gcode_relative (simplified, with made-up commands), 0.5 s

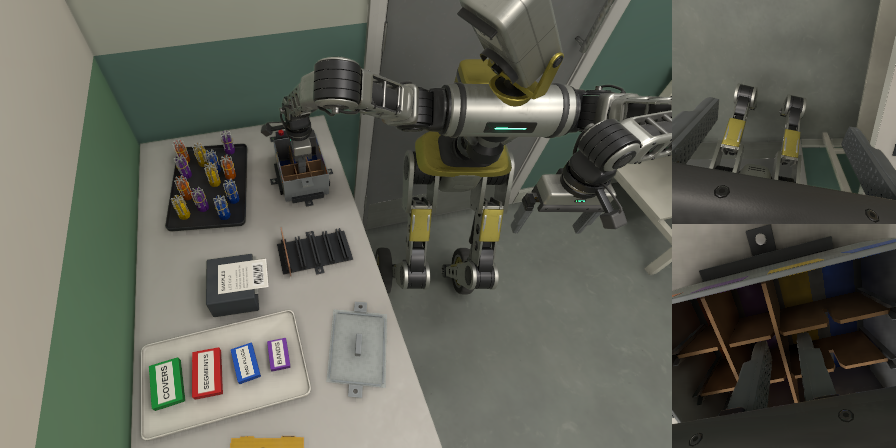R 14 -507 54, 0 0 -100, -97 -24 1, 24. L 403 -7 299, 0 0 -100, 0 -100 0, 110. Base. Camera 852 -421 934, -58 1 -81, 0 100 1

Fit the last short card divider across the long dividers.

T1 G91 G1 X-0.1 Y0.1 Z16.4 A0.0 B0.0 C0.0 S24.3
